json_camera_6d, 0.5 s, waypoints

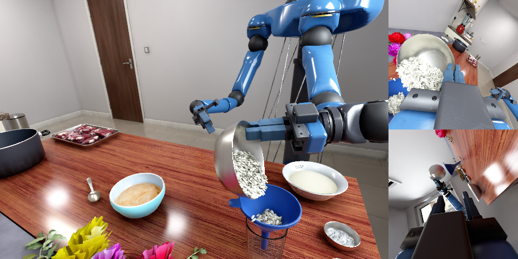R 60 -19 830, 21 41 -89, 41 79 46, 45. L 118 3 417, -97 8 24, 12 -71 70, 6. Camera 422, -6 -93 -37
{"right": {"position": [0.060, -0.019, 0.830], "rotation": [-0.886, 0.463, 0.004, 0.412, 0.785, 0.462], "gripper": 0.045}, "left": {"position": [0.118, 0.003, 0.417], "rotation": [-0.225, -0.700, -0.677, 0.115, -0.709, 0.695], "gripper": 0.006}}

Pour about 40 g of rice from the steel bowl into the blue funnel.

{"right": {"position": [0.060, -0.020, 0.830], "rotation": [-0.886, 0.463, 0.003, 0.412, 0.786, 0.462], "gripper": 0.045}, "left": {"position": [0.118, 0.002, 0.417], "rotation": [-0.222, -0.704, -0.675, 0.117, -0.706, 0.698], "gripper": 0.000}}
